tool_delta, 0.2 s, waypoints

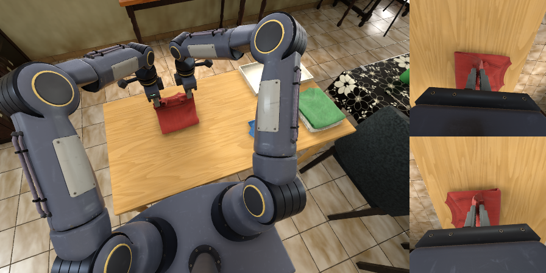R -69 598 532, 0 100 1, 33 1 -94, 8. L -199 599 487, 0 100 0, -33 0 94, 8. Base. Camera 725, 0 88 48, 100 0 0

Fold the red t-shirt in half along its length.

R500518482500500500498 L500482482500500500498
